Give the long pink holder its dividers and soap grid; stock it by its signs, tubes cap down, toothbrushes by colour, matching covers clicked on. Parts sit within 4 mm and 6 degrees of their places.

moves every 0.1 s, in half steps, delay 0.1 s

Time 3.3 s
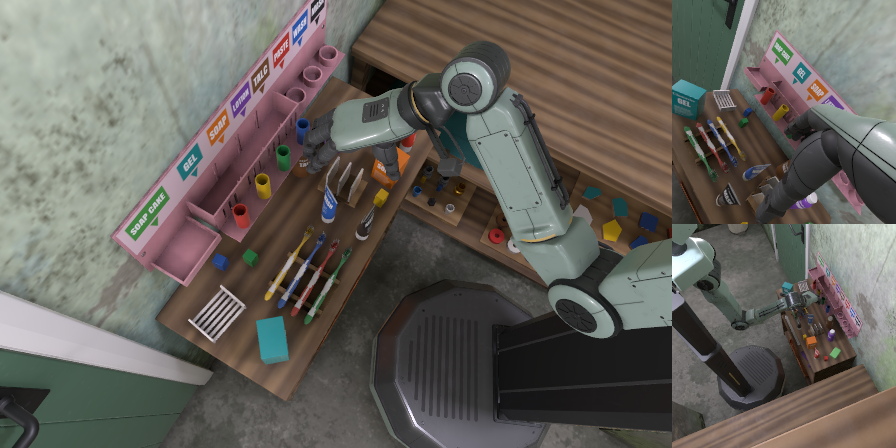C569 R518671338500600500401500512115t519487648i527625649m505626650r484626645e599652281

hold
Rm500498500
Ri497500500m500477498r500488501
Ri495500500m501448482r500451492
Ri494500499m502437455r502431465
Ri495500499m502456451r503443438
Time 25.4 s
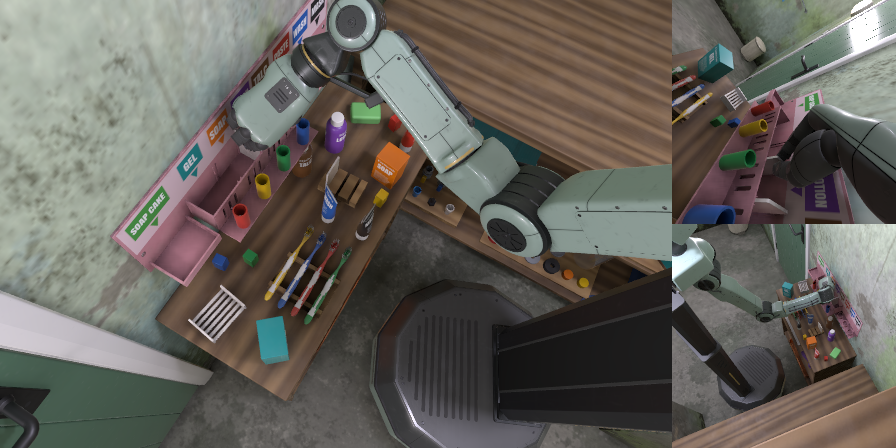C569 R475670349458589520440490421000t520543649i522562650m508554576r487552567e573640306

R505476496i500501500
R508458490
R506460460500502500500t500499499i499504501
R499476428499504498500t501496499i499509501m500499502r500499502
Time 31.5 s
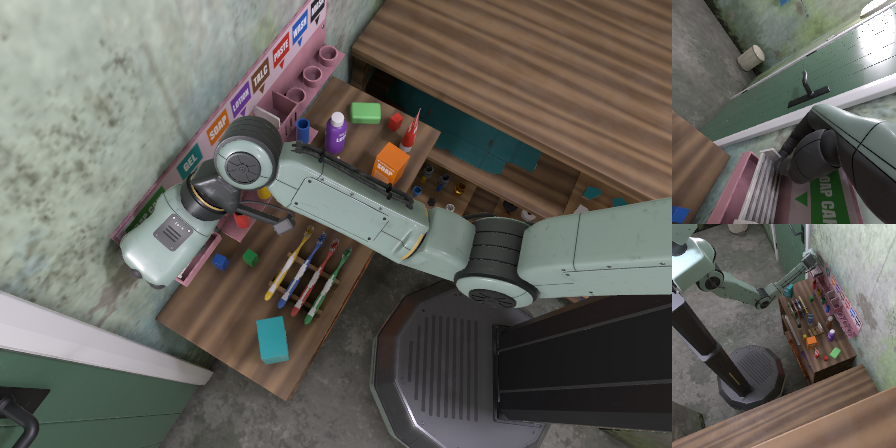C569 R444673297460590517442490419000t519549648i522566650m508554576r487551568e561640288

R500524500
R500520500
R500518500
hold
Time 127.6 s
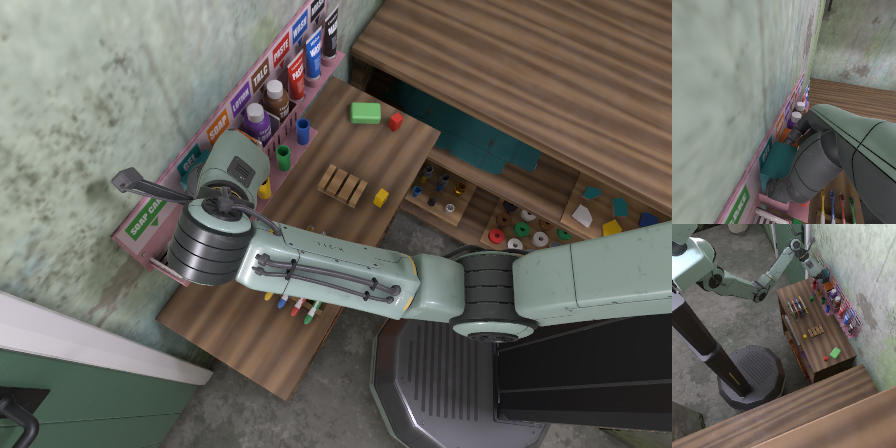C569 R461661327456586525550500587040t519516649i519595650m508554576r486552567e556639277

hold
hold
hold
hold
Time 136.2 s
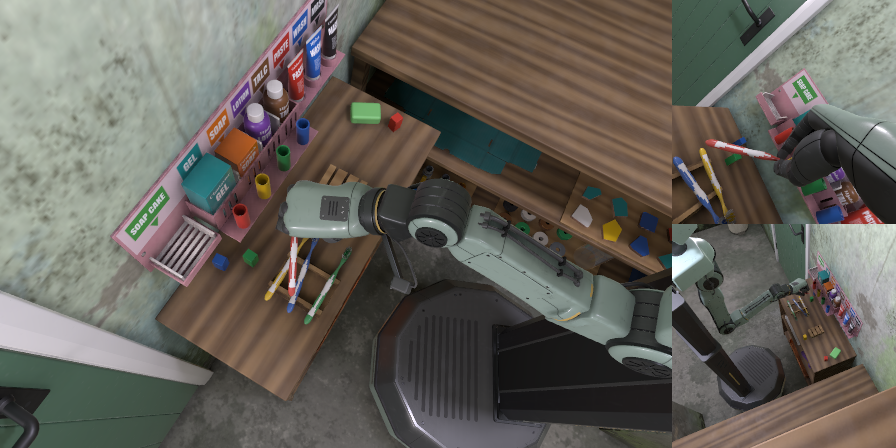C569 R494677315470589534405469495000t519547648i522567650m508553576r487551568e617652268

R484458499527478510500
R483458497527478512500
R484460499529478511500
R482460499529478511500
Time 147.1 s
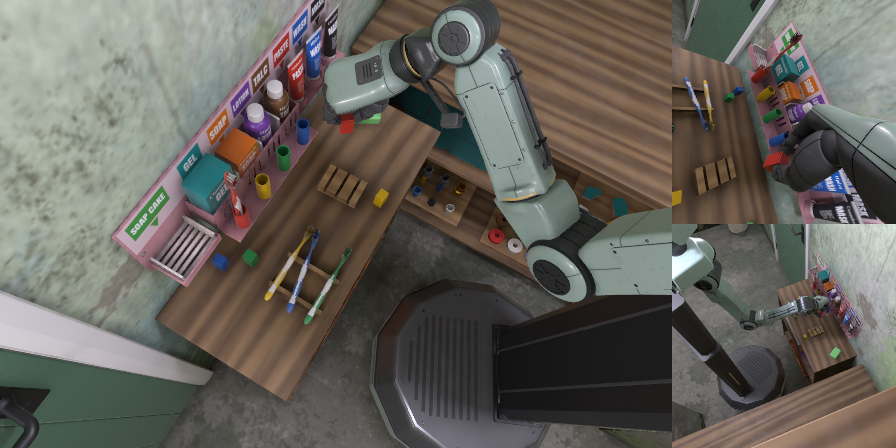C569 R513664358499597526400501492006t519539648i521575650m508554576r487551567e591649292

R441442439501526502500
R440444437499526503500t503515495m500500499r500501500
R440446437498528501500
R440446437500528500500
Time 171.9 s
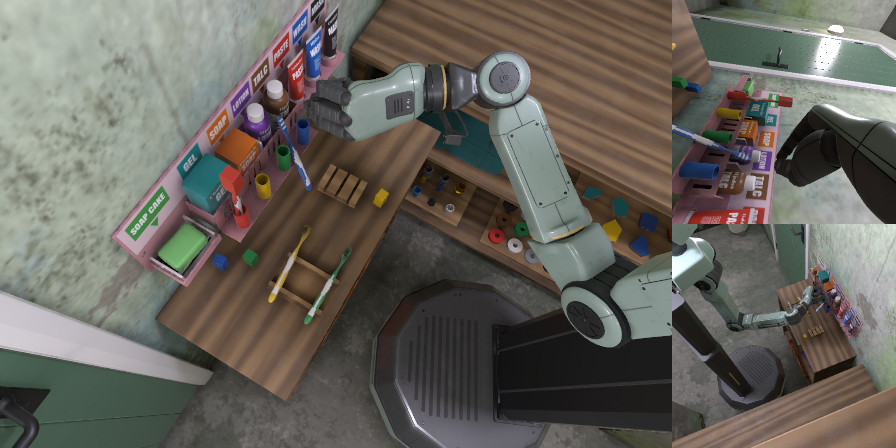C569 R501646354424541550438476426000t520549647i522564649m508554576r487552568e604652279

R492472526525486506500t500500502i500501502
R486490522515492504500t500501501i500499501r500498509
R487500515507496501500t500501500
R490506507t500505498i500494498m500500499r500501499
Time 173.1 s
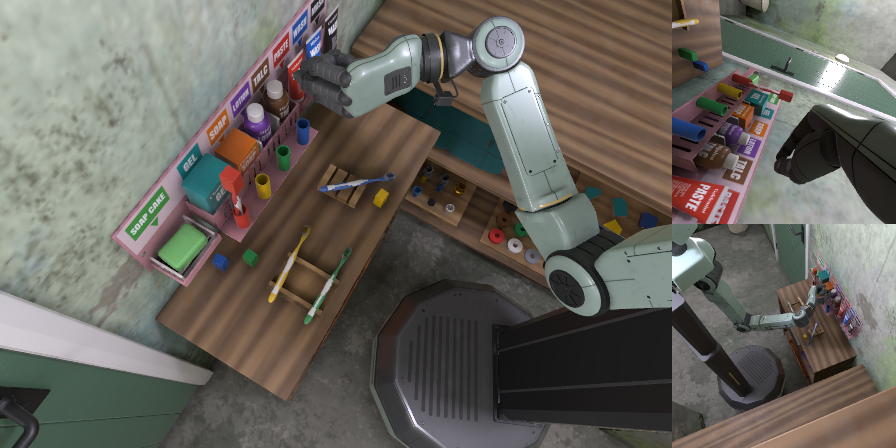C569 R498640360417528549447489416000t519549648i522564650m508552582r487549573e599651288

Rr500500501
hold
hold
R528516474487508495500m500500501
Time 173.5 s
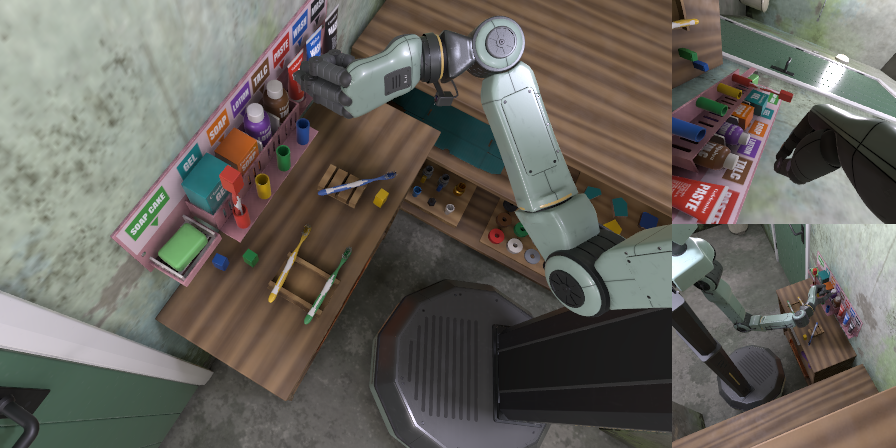C569 R498640360417528549447489416000t520549648i523564650m508553582r487549573e599651288

R552532451475516489500t500501499i500499499m500500502r500500501
R558536444471518489500t500496500i499504500m500499504r500499503
R552536450471518489500t500492500i499508500m500500506r500499506
R539538460470518487500t500492501i499508501m500500506
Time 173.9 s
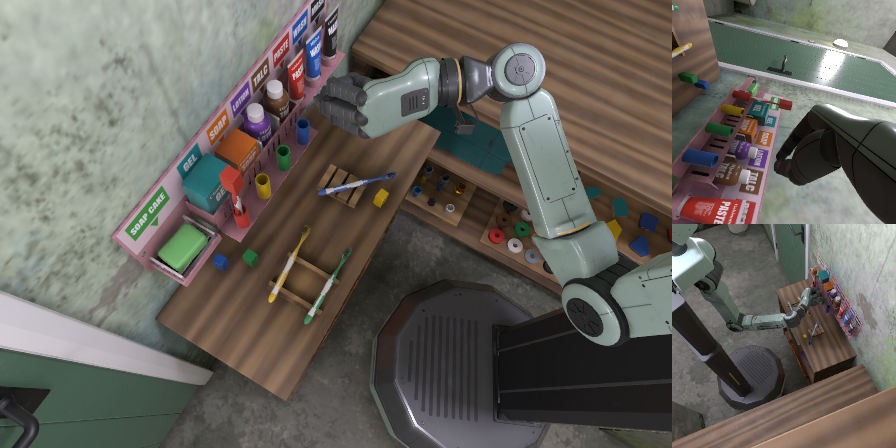C569 R509647351425543551437478426000t519546648i522566650m508552585r487549576e607653272

R529538471469516486500m500500503
R519540478469516486500m500500501
R512540483471516485500i500499500
R505538487471514485500
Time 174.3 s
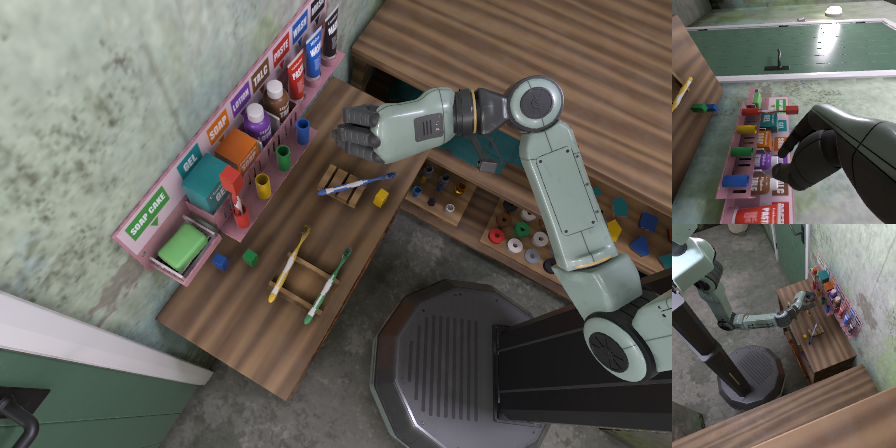C569 R515656345436559548427470439004t519540649i521573651m508553589r487548579e611653266

R502538490468514484500
R499540494468514484500t500501500
R499540494471514485500
R501540493471514485500
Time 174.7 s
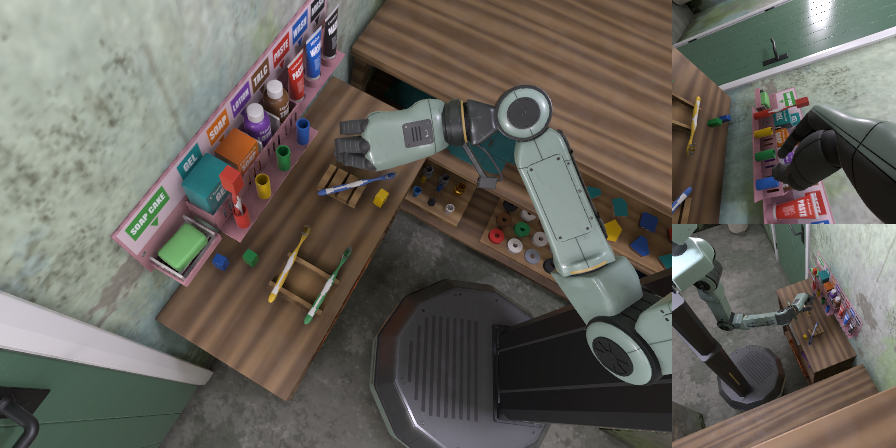C569 R516665342449577539417467455003t519540649i522572651m508553589r487548579e611653267

R501540493471514485500
R499540494470514483500
R499540494468514484500
R500540496469514486500
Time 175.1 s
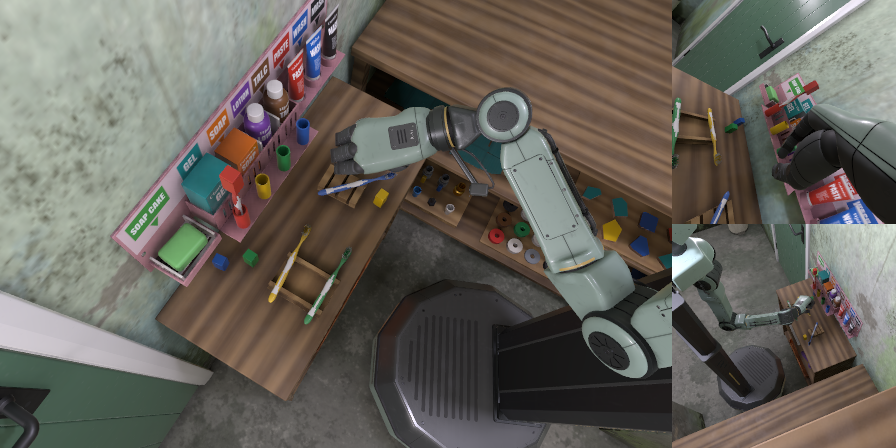C569 R517675340463590524409470472002t519541649i522572651m508553589r487548579e609653269

R500540496471514485500
R501542493471514485500
R501542493471514485500
R502542495470514483500
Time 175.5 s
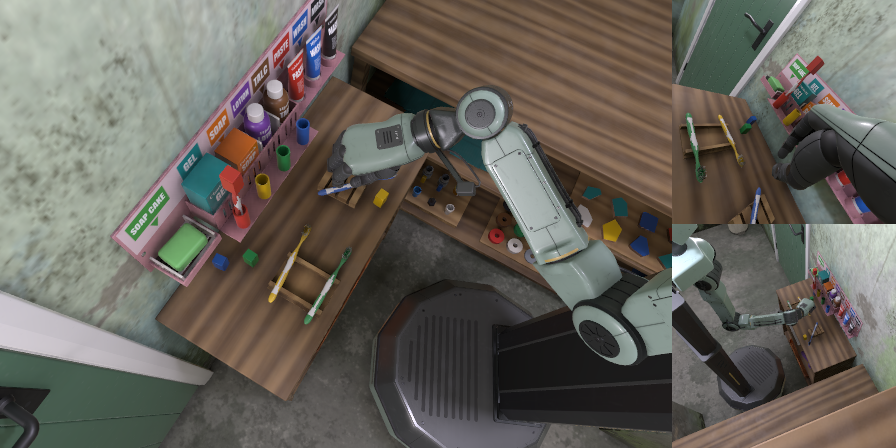C569 R517685338475597505404476489002t519541649i522572651m508553589r487548579e607653273

R501542497470514483500
R500544496471514485500
R500544496471514485500
R502544495469514486500
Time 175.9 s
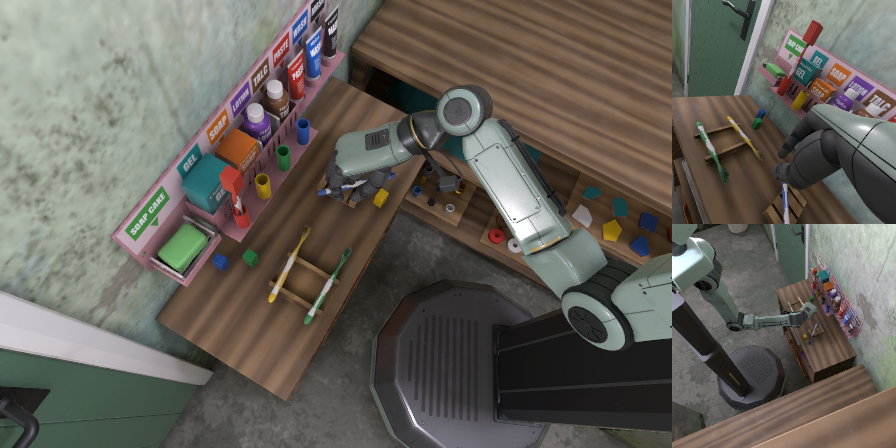C569 R518695336487598485401488504002t519541649i522572651m508553589r487548579e604652278

R500542496471516485500
R495542494473518484500
R488542492474518486500
R476540491476522487500
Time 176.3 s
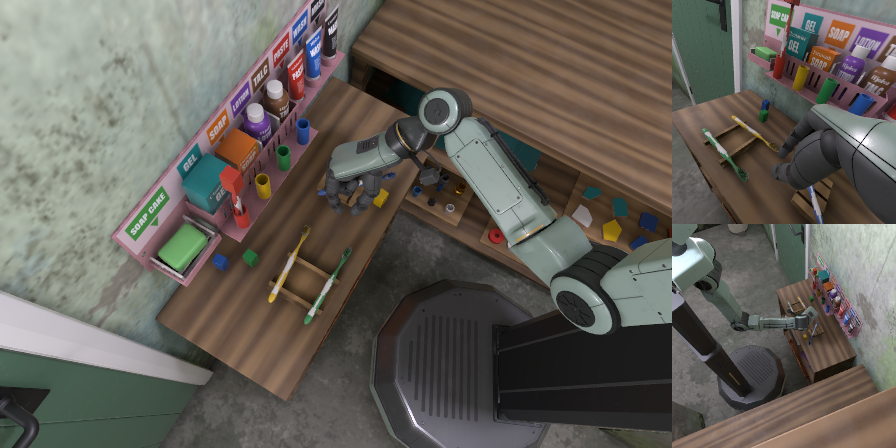C569 R518704334495593463402502518002t519541649i522572651m508553589r487548579e600652283

R461534492481526487500
R441528488486530489500
R428518487493532490500
R434512486498530492500
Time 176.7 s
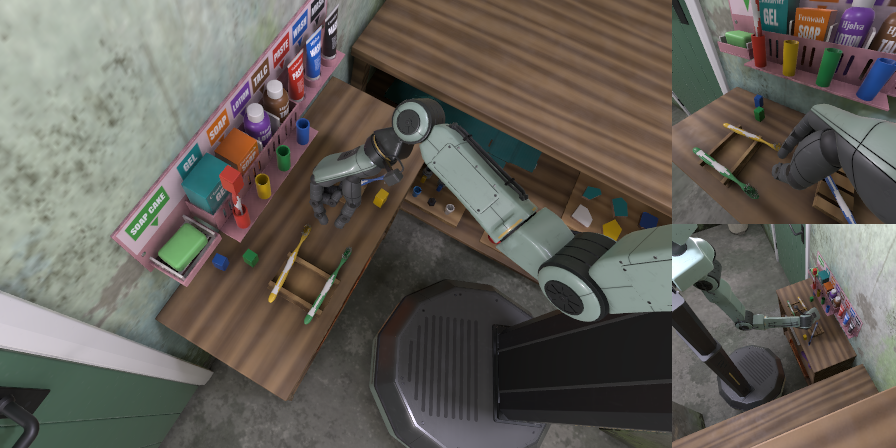C569 R509712331496586449408516535002t519541649i522572651m508553589r487548579e595651287

R447506491500522496500i500501500
R469504495501514497500
R484502499502508499500
R495500498
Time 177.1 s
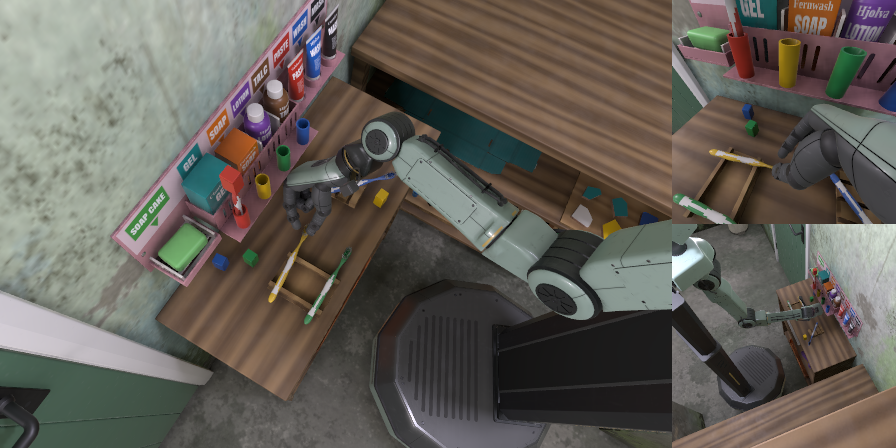C569 R498714329492586449416522549003t519541649i522572651m508553589r487548579e592650287

hold
hold
R500500500
R499504498
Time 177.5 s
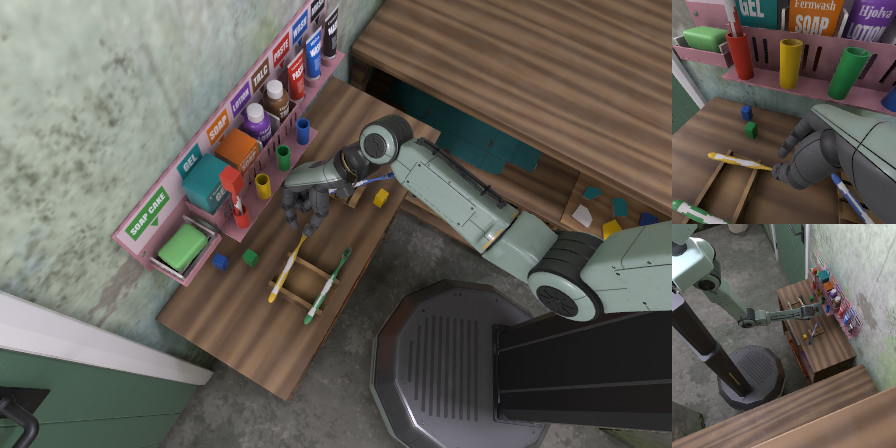C569 R497714329491586450416521551003t519541649i522572651m508553589r487548579e592650287

R499520487
R497536479499500503500
R496540478
R496534482
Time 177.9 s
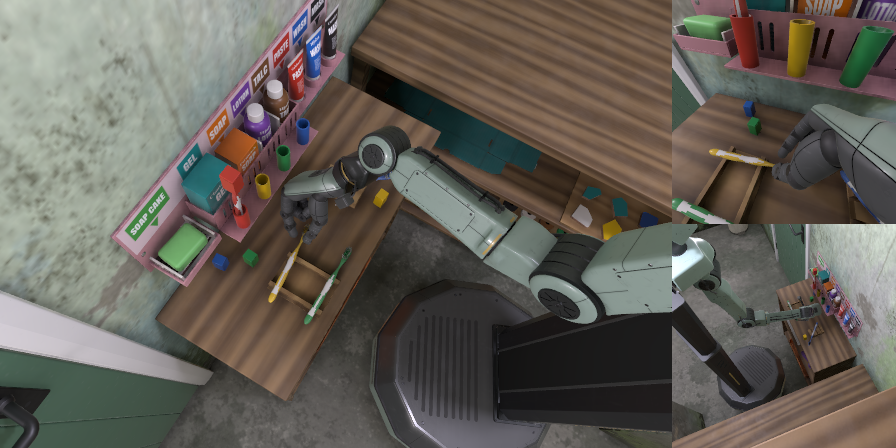C569 R496719326490585449416521550003t519541649i522572651m508553589r487548579e592651286

R499522487
R499510494t500502500i500497500
R498504496t500505500i500494500
Rt500505500i500494500
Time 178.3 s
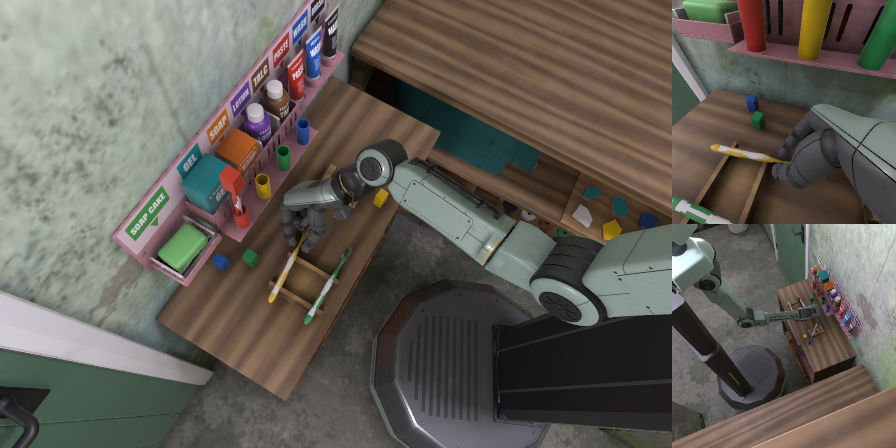C569 R496724323490586449416520551000t520543649i521570651m508553589r487548579e592651285

R502502499t500505500i501493500
Rt500501499i501497499
R500500500t500505498i501494497m500500499r500500499
Rt501510496i501491496m500500496r500500496
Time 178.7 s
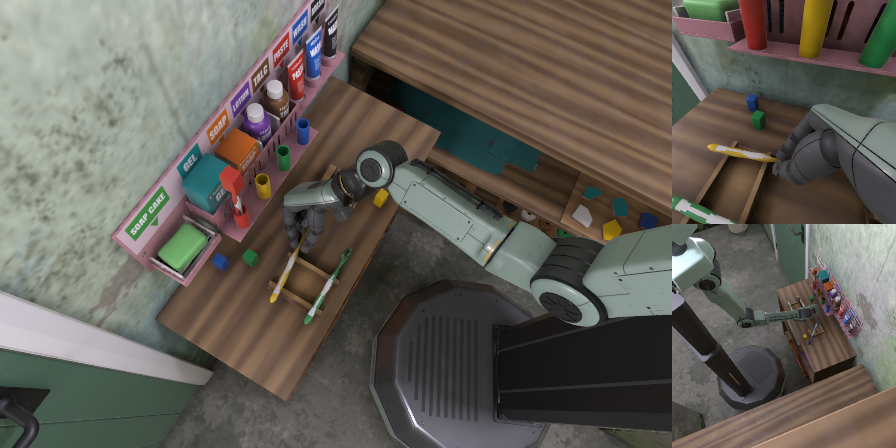C569 R496724323490586449416520551000t519544649i522566651m508553589r487548579e593651285

Rt501511496i501490496
Rt501510497m500500496r500500496
R505484497m500500496r500500497
R514454491m500500496r500500497
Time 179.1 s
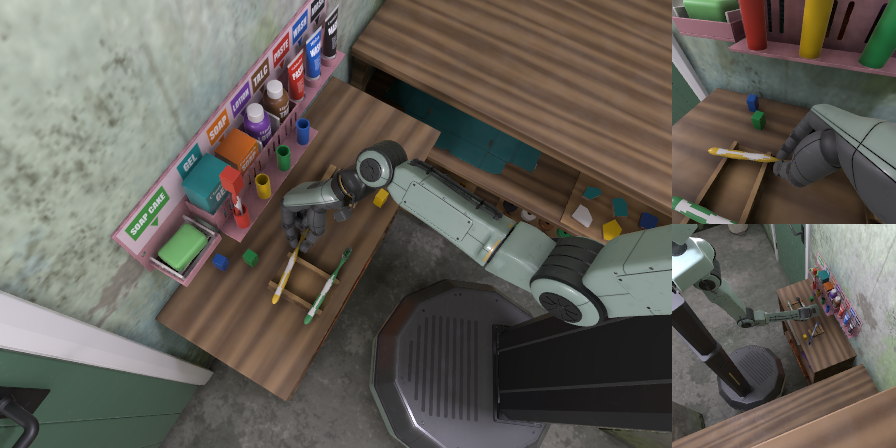C569 R496723323490586449416520551000t519545648i522566650m508553584r487549574e593651285

R518434487505496502500m500500496r500501497
R515428489511490504500
R507434492519486507500t502510497m500500496r500501497
R497444499524482509500
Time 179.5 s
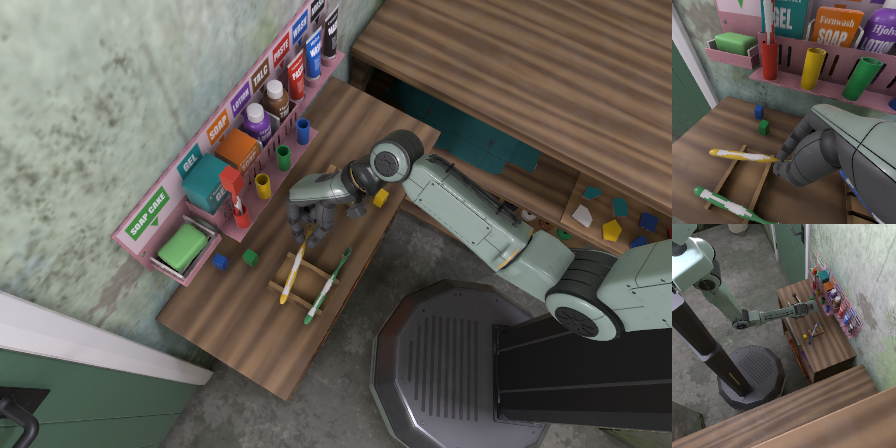C569 R499708321490590457413513547000t519545648i522566650m508553579r487550571e599652279

R492452502527478510500m500501497r500501497
R490454502527478512500
R491454500527478512500
R491454500527478512500r500501499
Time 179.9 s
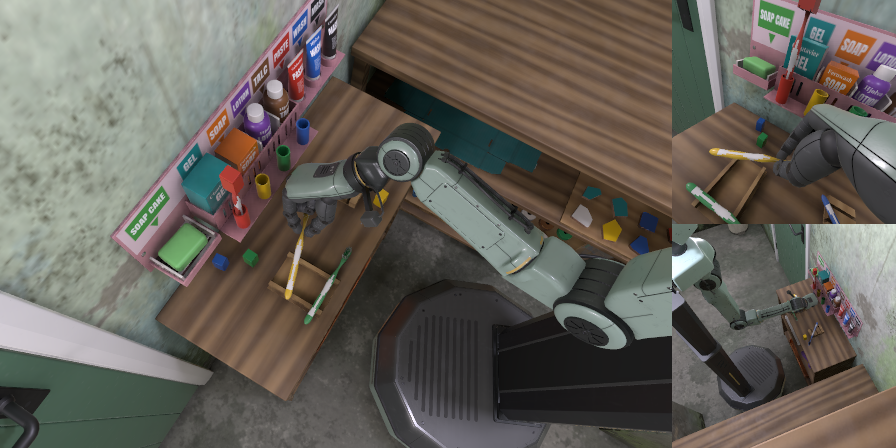C569 R498699322488595473406499535000t520545648i522566650m508554576r487551568e601652278

R490454502527478512500
R491456504527478510500
R493456503527480510500
R492456502527480512500
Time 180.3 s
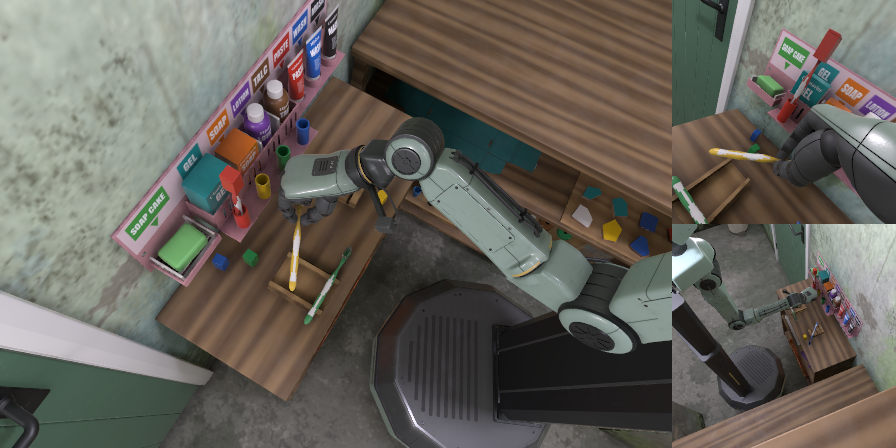C569 R495688324483598494403484515000t520545648i522566650m508554576r487551567e602653276

R492456502527478512500
R494458501527478512500
R493458503527478512500
R493458503527480510500
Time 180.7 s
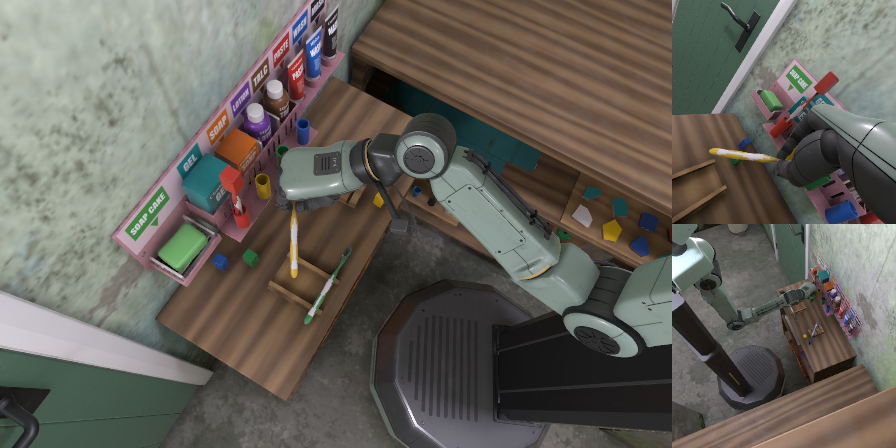C569 R493679325475596509403475497000t520545648i522566650m508554576r487551567e603653275

R493456503527480512500
R493458503527478512500
R493458503527478512500
R493458503527480512500
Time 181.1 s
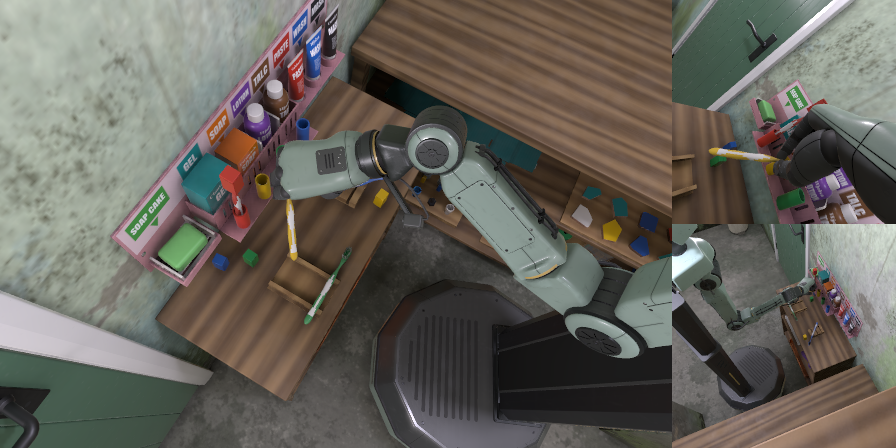C569 R491669326464590525408470475000t520545648i522566650m508554576r487551567e604653275

R493460503527480510500
R493458503527478510500
R494458505527478512500
R494460505527480512500
